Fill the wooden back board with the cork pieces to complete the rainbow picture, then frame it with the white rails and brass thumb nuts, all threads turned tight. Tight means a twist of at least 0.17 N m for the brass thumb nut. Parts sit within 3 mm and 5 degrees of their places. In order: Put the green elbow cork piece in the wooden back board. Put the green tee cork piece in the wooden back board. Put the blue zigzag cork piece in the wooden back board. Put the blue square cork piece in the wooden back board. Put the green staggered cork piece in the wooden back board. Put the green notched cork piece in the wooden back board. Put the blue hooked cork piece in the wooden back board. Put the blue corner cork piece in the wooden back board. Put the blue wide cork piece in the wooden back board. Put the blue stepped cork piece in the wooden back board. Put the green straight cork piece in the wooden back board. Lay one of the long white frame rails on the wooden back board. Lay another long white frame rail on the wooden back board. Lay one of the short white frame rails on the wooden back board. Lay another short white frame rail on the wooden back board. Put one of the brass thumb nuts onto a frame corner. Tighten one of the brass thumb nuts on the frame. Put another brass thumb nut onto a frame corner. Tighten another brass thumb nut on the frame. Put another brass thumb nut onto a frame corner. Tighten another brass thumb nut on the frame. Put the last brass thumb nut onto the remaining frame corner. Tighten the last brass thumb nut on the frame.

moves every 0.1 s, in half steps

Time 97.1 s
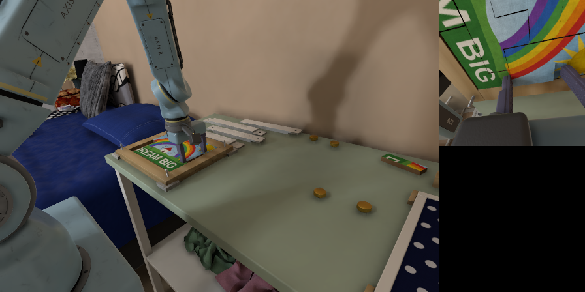C525 R467579401500600500569500572068e464457360

R500498500
R500492500
R500478500
R500464500
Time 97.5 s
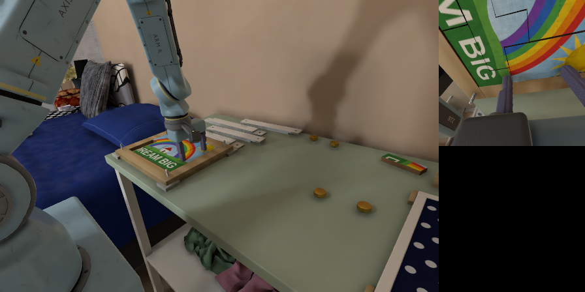C525 R467578401500600500569500572068e463455359

R500458500500500500495
R500462500
R500478500
hold
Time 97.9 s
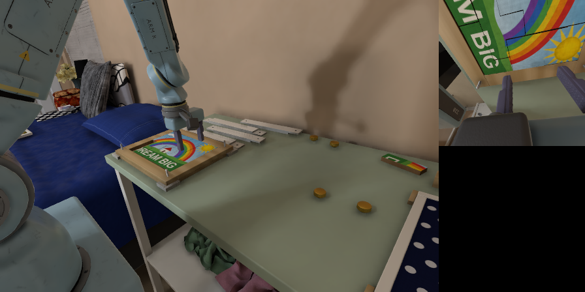C525 R467569401500600501569499572063e462451353

hold
hold
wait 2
B502500500
B512500500
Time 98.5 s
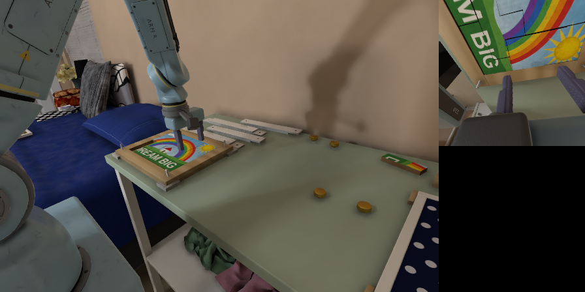C525 R467569401500600501569500572063e462451354

B526500500
B538500500
B539500500
B530500500
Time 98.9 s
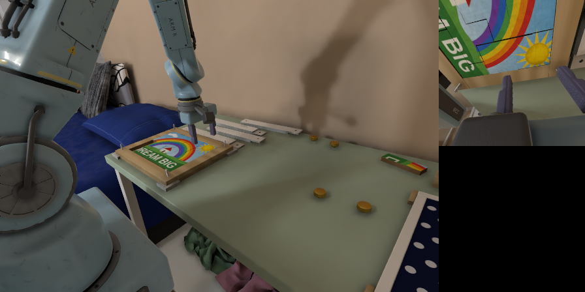C525 R478570411500600501569500572063e472451363

hold
hold
hold
R514488496500500500473 B502500500
